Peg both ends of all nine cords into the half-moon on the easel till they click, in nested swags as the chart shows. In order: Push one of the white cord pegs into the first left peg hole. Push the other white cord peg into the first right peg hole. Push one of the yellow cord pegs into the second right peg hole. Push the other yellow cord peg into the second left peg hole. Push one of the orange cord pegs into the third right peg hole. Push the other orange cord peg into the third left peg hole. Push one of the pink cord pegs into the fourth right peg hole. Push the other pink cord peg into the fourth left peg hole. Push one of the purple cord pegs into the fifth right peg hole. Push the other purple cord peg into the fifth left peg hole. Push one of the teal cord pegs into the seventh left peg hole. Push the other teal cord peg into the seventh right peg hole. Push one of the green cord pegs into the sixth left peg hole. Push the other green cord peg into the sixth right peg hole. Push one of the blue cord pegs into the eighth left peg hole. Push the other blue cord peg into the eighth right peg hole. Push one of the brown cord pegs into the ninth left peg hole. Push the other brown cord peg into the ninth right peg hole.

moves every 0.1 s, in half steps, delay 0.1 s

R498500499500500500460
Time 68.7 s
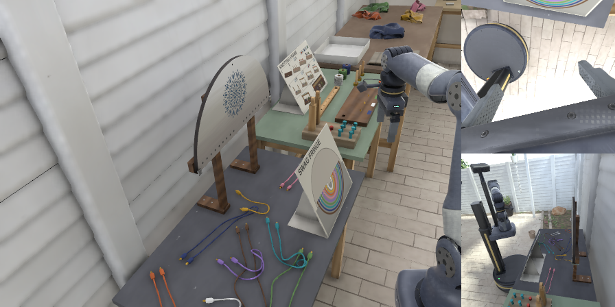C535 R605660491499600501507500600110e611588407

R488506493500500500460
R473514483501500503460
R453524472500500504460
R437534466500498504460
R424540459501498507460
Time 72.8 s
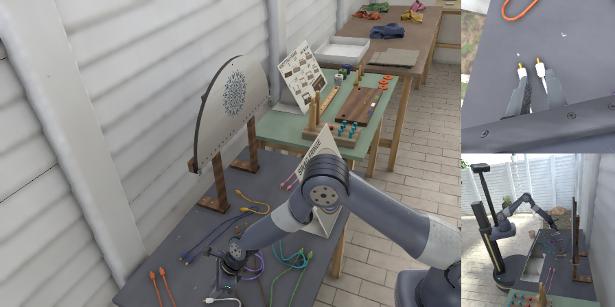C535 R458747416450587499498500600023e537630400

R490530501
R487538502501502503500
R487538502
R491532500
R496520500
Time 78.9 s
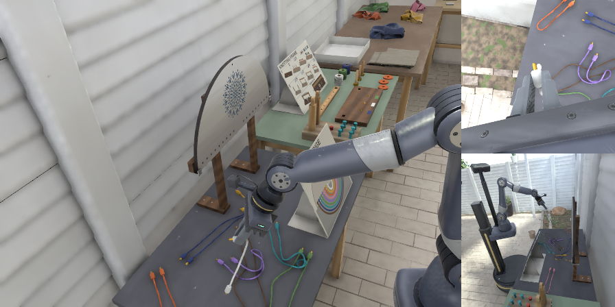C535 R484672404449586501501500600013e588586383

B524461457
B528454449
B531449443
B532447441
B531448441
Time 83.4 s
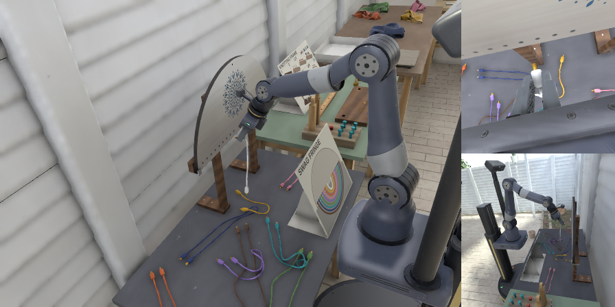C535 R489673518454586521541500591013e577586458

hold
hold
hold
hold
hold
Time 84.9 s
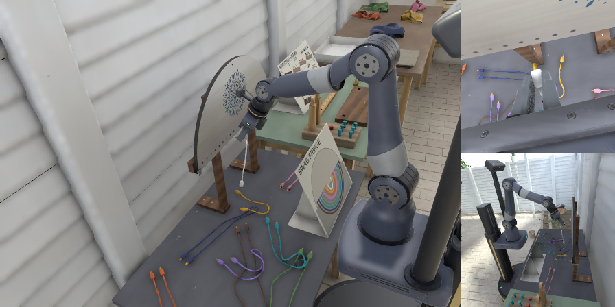C535 R489673518454586521541500591013e577586458

hold
hold
hold
hold
hold
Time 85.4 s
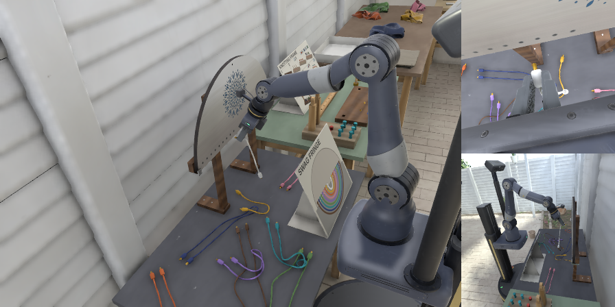C535 R489673518454586521541500591013e577586458

hold
hold
hold
hold
hold
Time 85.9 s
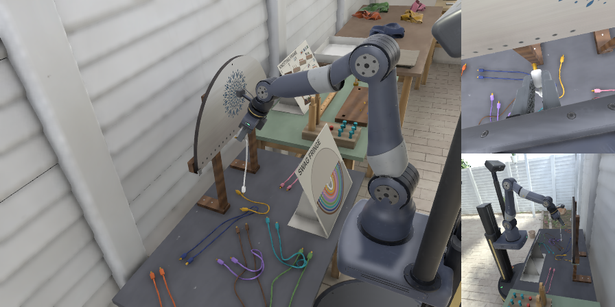C535 R489673518454586521541500591013e577586458

hold
hold
hold
hold
hold
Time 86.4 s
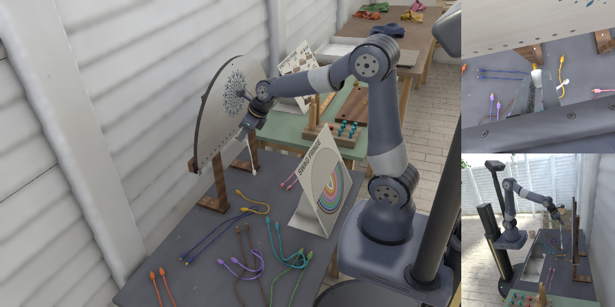C535 R489673518454586521541500591013e577586458

hold
R514500517500502500500
R527504537500504500500
R535510559499508498500
R532514572499510498500
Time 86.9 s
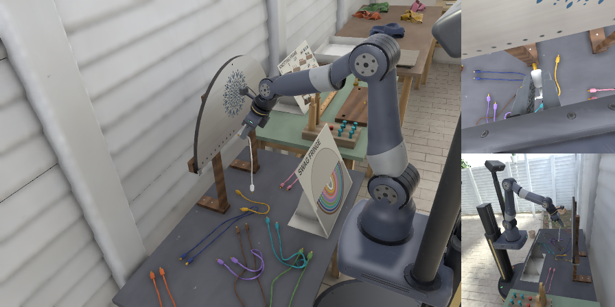C535 R493673524454586522543500590013e577586459

R504516559499508498500
R476518537500506500500
R474512518502504499500
R485506507
R494500502
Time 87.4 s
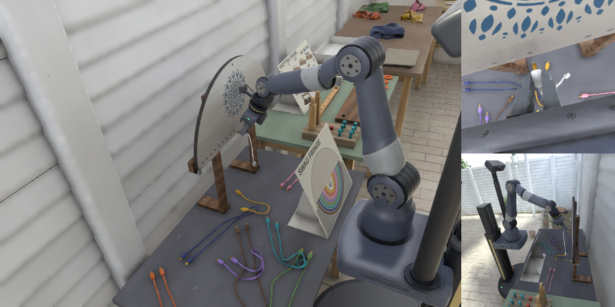C535 R491678535457587524549500587013e571590467

hold
hold
hold
hold
hold
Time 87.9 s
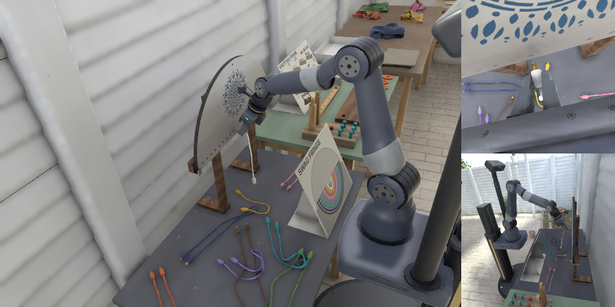C535 R491678536457587524549500587013e571590468

hold
R500498500
R496498501
R494500502
R494500502
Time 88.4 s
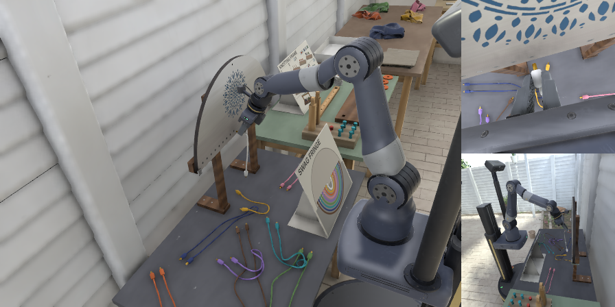C535 R490678536457587524549500587013e570590468

R494498502
R494498502
R495498504
R495498504
R497498503
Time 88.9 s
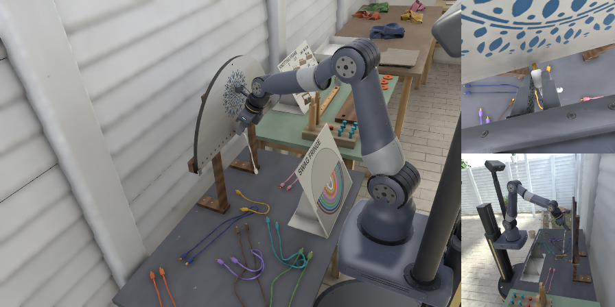C535 R488678537457587524548500587013e569591469

R497498503
R495498504
R494498505
R492500506
R491500508
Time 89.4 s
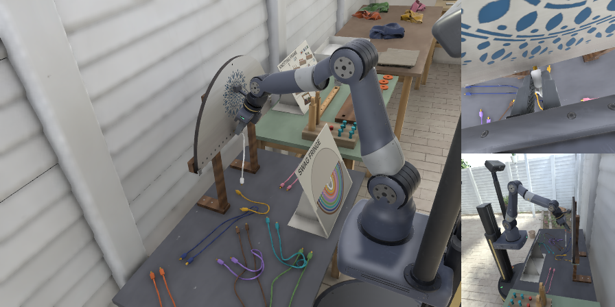C535 R487677537457587524548500587013e568592470

R489500506
R488500507
R486500508
R486500508
hold
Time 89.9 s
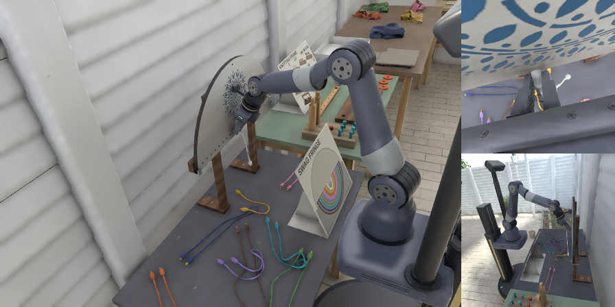C535 R486677538458587524549500587013e567592471

hold
R492500506
R495500504
R500500503
R503500500
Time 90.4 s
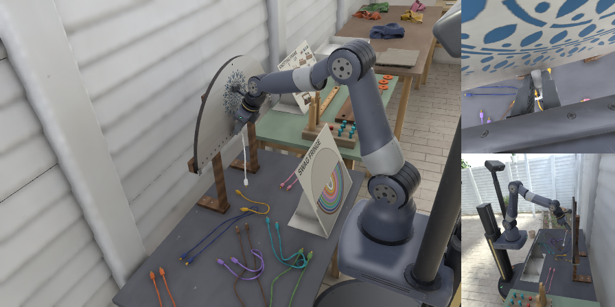C535 R486677538457587524549500587013e567592471

R504500499
hold
hold
hold
hold
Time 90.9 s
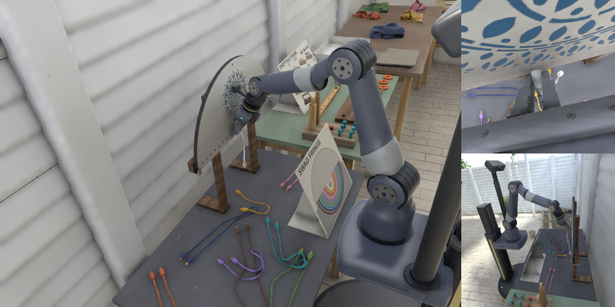C535 R486678538456587524548500587013e567592470

hold
hold
hold
hold
hold
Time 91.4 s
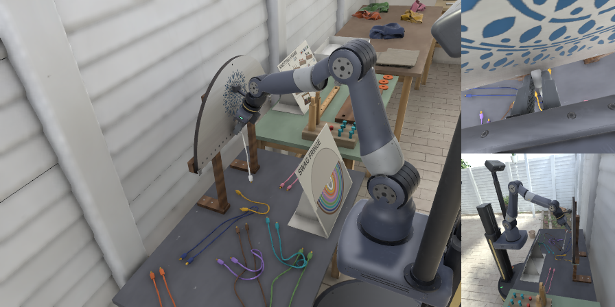C535 R486678538456587524548500587013e567592470

hold
hold
hold
hold
hold
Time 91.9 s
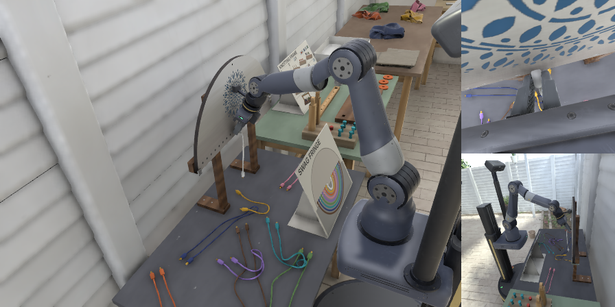C535 R486678538456587524548500587013e567592470

hold
R504498499500502500500
hold
hold
hold
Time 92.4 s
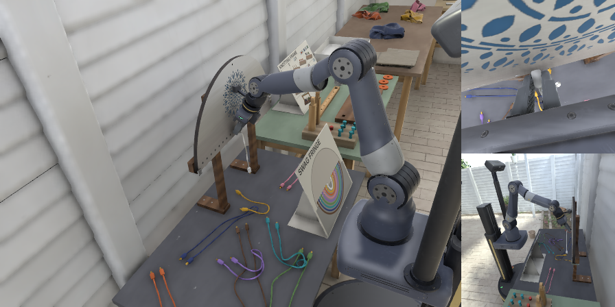C535 R486678538456587525549500587013e567592470

hold
hold
hold
hold
hold
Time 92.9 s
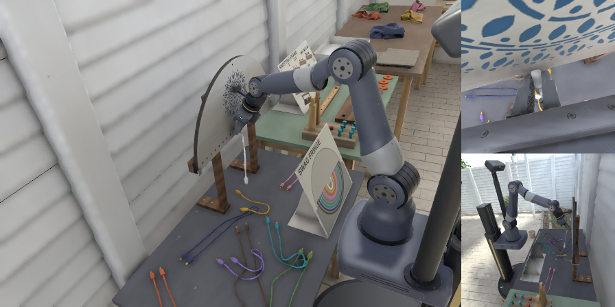C535 R486678538456587525549500587013e567592470

hold
hold
hold
hold
hold
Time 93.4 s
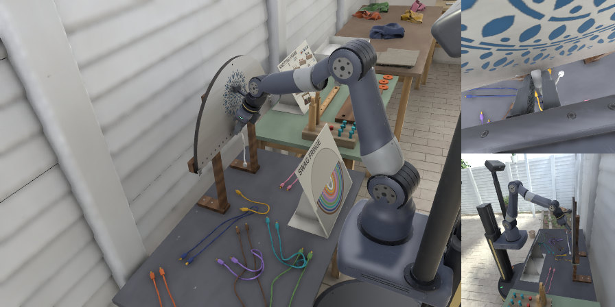C535 R486678538456587525549500587013e567592470

hold
hold
hold
hold
hold
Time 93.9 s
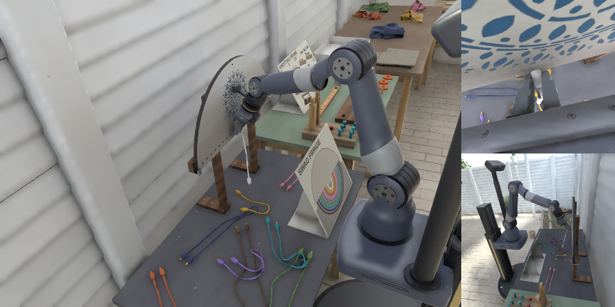C535 R486678538456587525549500587013e567592470

hold
hold
hold
hold
hold
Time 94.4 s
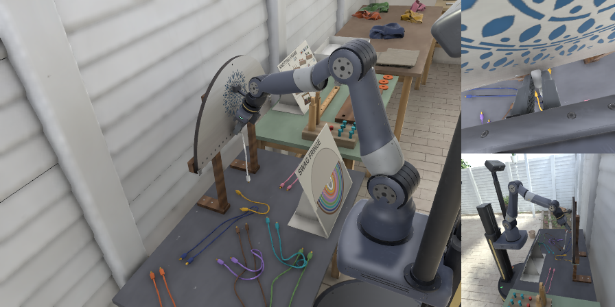C535 R486678538456587525549500587013e567592470

hold
hold
hold
hold
hold
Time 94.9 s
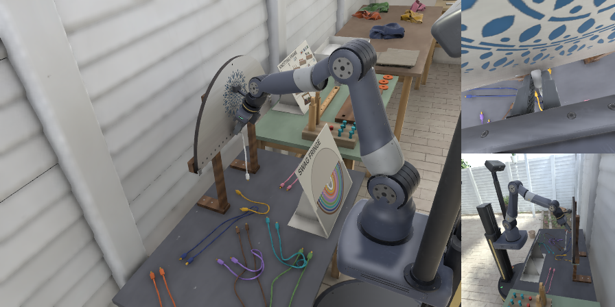C535 R486678538456587525549500587013e567592470

hold
hold
hold
hold
hold
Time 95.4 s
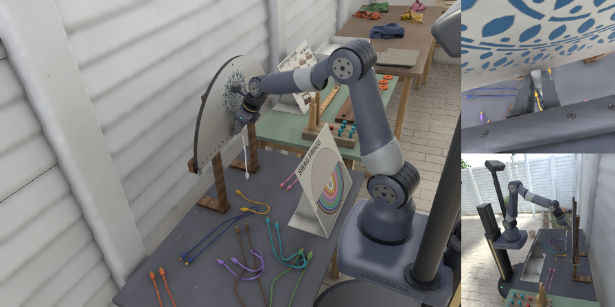C535 R486678538456587525549500587013e567592470

hold
hold
hold
hold
hold
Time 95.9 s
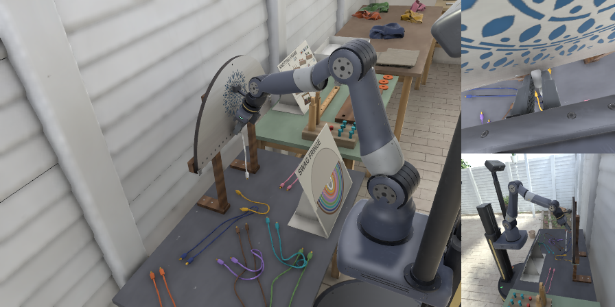C535 R486678538456587525549500587013e567592470

hold
hold
R503498500
R503498500500500500510
R503498500500500500506
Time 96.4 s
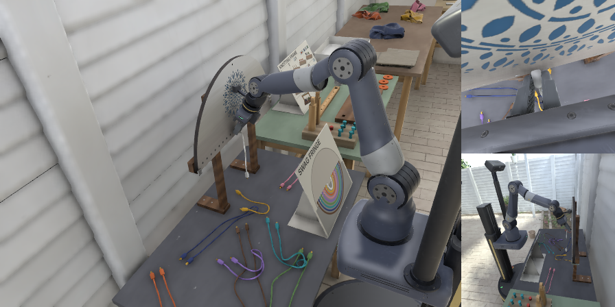C535 R486678538456587525549500587013e567592470

hold
hold
hold
R505494496497506503500
R509486495493512503500
R515480493489518506500
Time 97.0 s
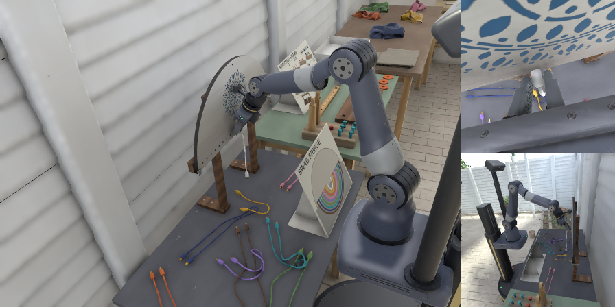C535 R486677538456587525551501586019e568592470

R520478489486524508500
R524478486485528510500
R526482484485530510500
R529490485482530509500
R529496485482530509508
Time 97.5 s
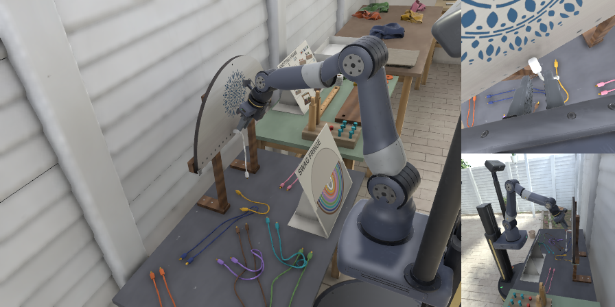C535 R491672535455586524568516571019e573589466

R529502485482530509500
R527508486483530511500
R526512487483530511500
R525514490482530509500
R524516491482530509500
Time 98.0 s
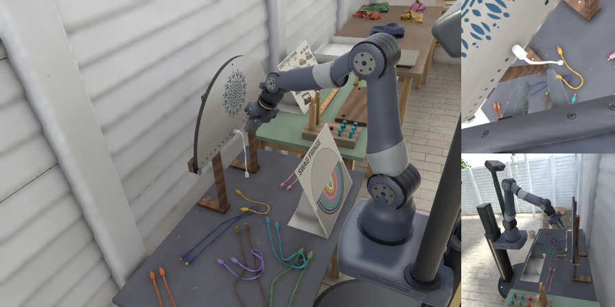C535 R499673531453585523583534545027e578587462

R522518492482530509500
R518520493482530509500
R517520496482530509500
R516522497482530509500
R516522497483530511500
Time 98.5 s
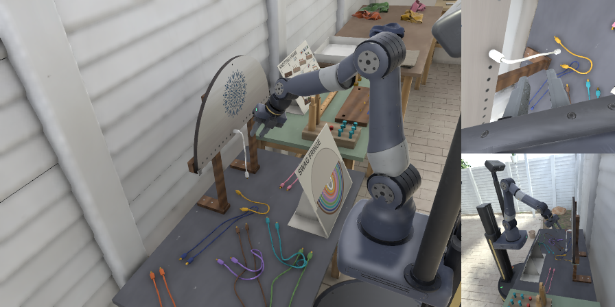C535 R504678529451585521587547513027e580586461

R513524500483530511500
R513524500482528509500
R511524501482528509500
R510526502482530512500
R507526502482530512500
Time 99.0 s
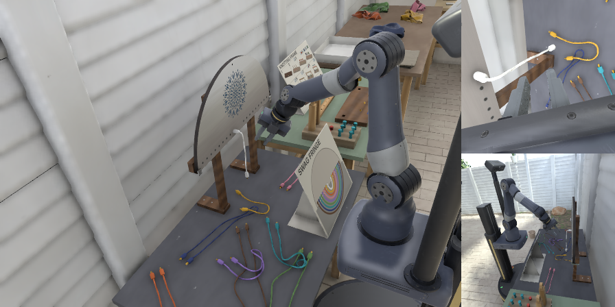C535 R507685529449583521581555480027e580587463

R507526502480530511500
R507524505480528511500
R507526505482528512500
R505526503482528512500
R504524505482528512500
